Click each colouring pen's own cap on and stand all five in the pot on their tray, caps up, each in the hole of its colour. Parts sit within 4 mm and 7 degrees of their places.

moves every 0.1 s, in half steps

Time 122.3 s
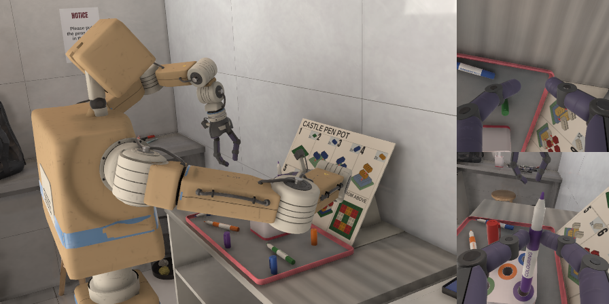C516 R530616584455519587588491547008t500489646i500514646e524591476 L494619648519598510569480570025t500521646i500480646e431548657

R491506496502498496500
R495510497501500498500
R498504499t500509496
R496502500
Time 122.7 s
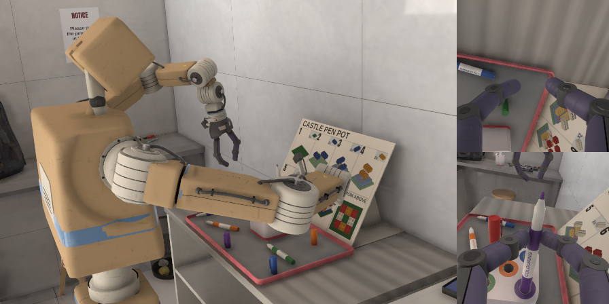C516 R529618584455519587587489547008t500489646i500515646e524591476 L494619648519598510569480570025t500521646i500480646e431547657

R496500500502500501500
R498500499507500504500
R501502494511500505500
R502502487514502507500
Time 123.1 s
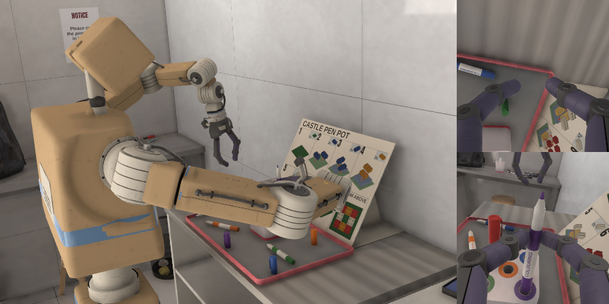C516 R529619583455513588588489547008t500489645i500515646e523594476 L494619648519598510569480570025t500521646i500480646e431547657

R503502486514502507500
hold
hold
hold
hold
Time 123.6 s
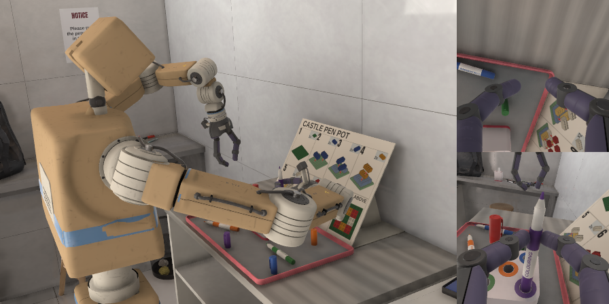C516 R530619582455507589588489545008t500489645i500515646e522597475 L494619648519598510569480570025t500521646i500480646e431547657

R498502495507500504500
R500512491511500505500
R503528490511502505500
R499542493507502504500
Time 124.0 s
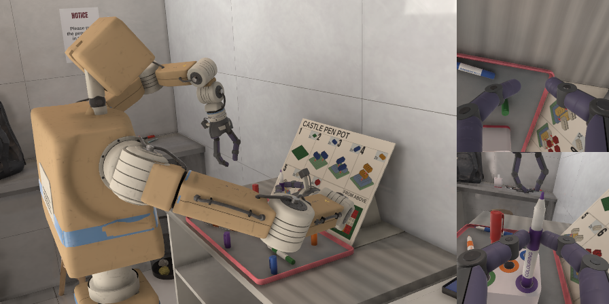C516 R531622581455501589589489544008t500489645i500515646e520601475 L494619648519598510569480570025t500521646i500480646e431547657

R497550496504500502500
R498550499
R496538498
R496520498
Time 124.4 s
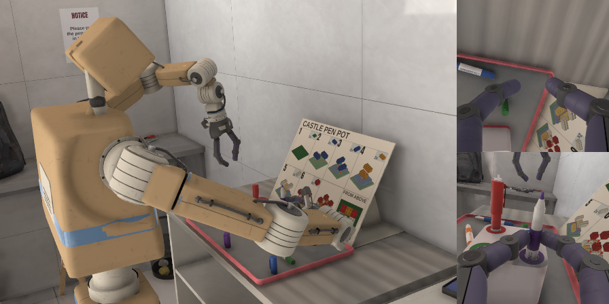C516 R531633580455499589589489544008t500489645i500515646e518605480 L494619648519598510569480570025t500521646i500480646e431547657

hold
hold
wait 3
R498496499
hold
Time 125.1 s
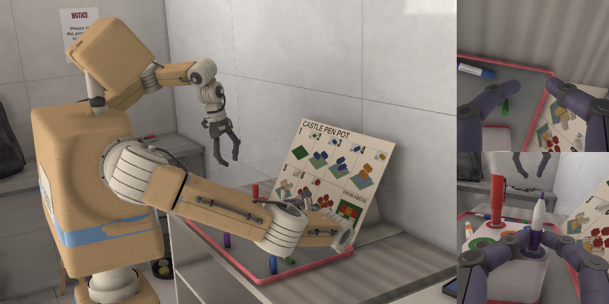C516 R531634580455499589589489544008t500489645i500515646e518605481 L494619648519598510569480570025t500521646i500480646e431547657

hold
hold
Rt500505498i500494498 L490506471498498504500e510494489
Rt500499500i500499500 L483516443495494506500e516484481
Rt500498500i500502500 L479524421494492508500e523478471
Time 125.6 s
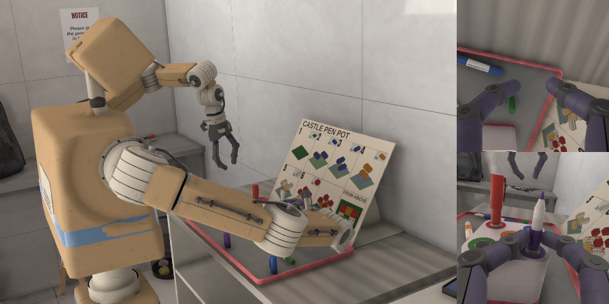C516 R531634580455499589589489544009t500489646i500515647e518605481 L493621642517598508568482571025t500521646i500480646e432546655

R497492496t500496500i500504500 L474528412493492510500e528476465
R497476496t500492500i500507500 L472530406493490510500e533474456
R499454497t500492500 L472530406493490510500e535480455
R498438495i500502500 L472530406492490512500
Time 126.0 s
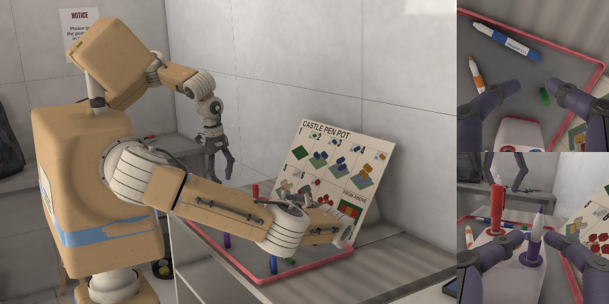C516 R531630580455499590589489544022t500481646i500521647e519604478 L487628623510599505563490577025t500521646i500480646e438540647

R495426496498498499500 L473530409492490512500
R479434497488488497500 L474532412493492510500
R458446499475478492500 L477534420494492508500
R440470504464470487500 L484536450496494507500
